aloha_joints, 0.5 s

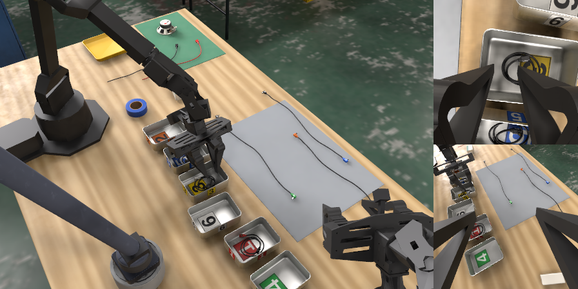R joints 35 -32 137 46 34 126, 281 -219 1069, 36 73 -58, 87 -48 -7, 66. L joints 56 13 117 26 35 124, 252 97 879, -3 -39 -92, -100 5 1, 26. Camera -91 -359 1594, 42 53 -74, 78 -62 0
[0.978, 0.218, 2.045, 0.446, 0.602, 2.168, 0.39, 0.602, -0.565, 2.390, 0.800, 0.591, 2.200, 1.00]

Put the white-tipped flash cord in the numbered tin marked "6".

[1.010, 0.275, 1.996, 0.325, 0.627, 2.281, 0.20, 0.602, -0.565, 2.390, 0.800, 0.591, 2.200, 1.00]
